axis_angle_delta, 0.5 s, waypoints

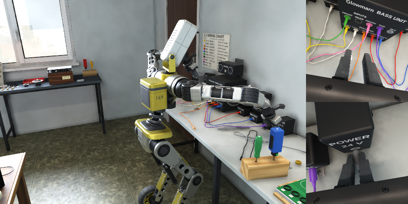R 581 -367 39, 56 -5 -83, -9 -100 0, 10. L 389 222 281, 57 0 -82, 1 -100 0, 23. Base. Camera -627 -1273 698, 38 87 -33, 91 -41 -4

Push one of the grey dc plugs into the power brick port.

right position: 1.6 -0.1 -0.1; rotation: 0.13 -0.99 0.06 0.6; gripper: 0.0
left position: 0.1 0.0 0.0; rotation: 0.17 0.99 0.00 0.1
base: 0.0 0.0 0.0
